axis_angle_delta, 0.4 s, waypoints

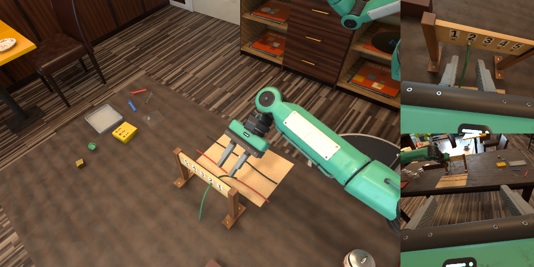R 593 -35 1090, -7 98 -18, 100 7 0, 110. L 367 692 909, 17 77 -61, 99 -13 10, 31. Camera 127 997 1511, 47 -45 -76, -78 -62 -11

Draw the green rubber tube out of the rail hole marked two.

right position: 0.0 -0.1 0.0; rotation: 0.42 -0.90 0.10 0.1
left position: 0.5 2.2 -1.7; rotation: 0.78 -0.32 -0.53 0.7; gripper: 2.6
